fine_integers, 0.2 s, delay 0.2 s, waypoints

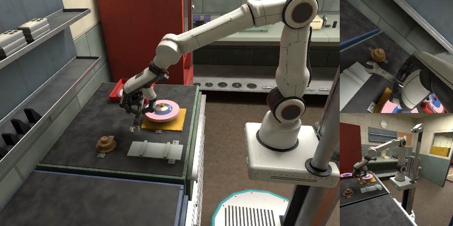R 621 95 81, -1 0 -100, 100 10 -1, 2, tips 25 52 153, 25 89 156, 9 61 103, -14 57 91, -30 54 77. Base. Camera 336 896 667, 17 -80 -57, -98 -17 -5
62108,9466,8068,-21086,-23245,72,215,2482,5166,15343,2513,8877,15563,932,6144,10295,-1401,5725,9131,-2983,5399,7749,0,0,0

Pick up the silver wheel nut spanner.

63864,7089,8037,-17239,-26228,-61,0,2527,5454,15198,2572,8541,15408,923,6178,10436,-1426,5794,9240,-2927,5402,7845,-66,5,-3
